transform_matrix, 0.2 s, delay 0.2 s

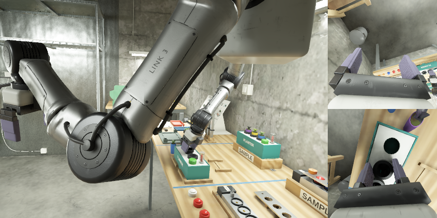R 267 -324 981, 37 -18 -91, -44 -90 0, 49. L 495 294 1194, 8 -7 -99, 10 -99 7, 94. Base. Camera -4 612 1345, 40 -90 -18, -91 -41 4
right matrix: 0.818 -0.441 0.369 0.267 -0.400 -0.898 -0.185 -0.324 0.413 0.004 -0.911 0.981; gripper: 0.049
left matrix: 0.992 0.099 0.083 0.495 0.105 -0.992 -0.066 0.294 0.076 0.074 -0.994 1.194; gripper: 0.094
base: 0.000 0.000 0.000

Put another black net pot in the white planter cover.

right matrix: 0.819 -0.441 0.368 0.267 -0.400 -0.898 -0.184 -0.323 0.412 0.003 -0.911 0.971; gripper: 0.045
